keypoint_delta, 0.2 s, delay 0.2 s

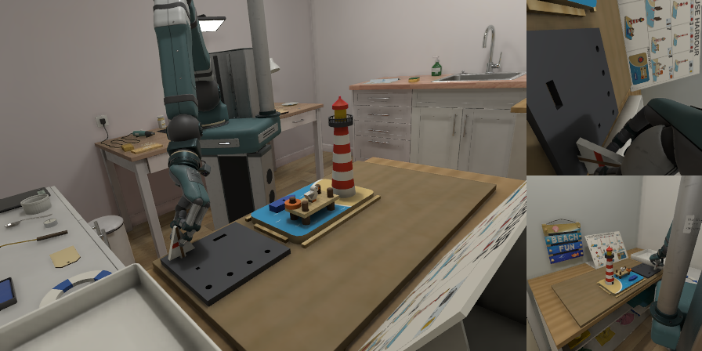R -202 307 553, -45 80 -40, 66 0 -75, 8, tips 15 30 124, 15 63 125, 6 43 75. Base. Camera 1239, -4 34 94, 99 12 0

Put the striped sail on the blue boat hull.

R500500500505500494494500506t500507500i501493500m500500500 B500500500
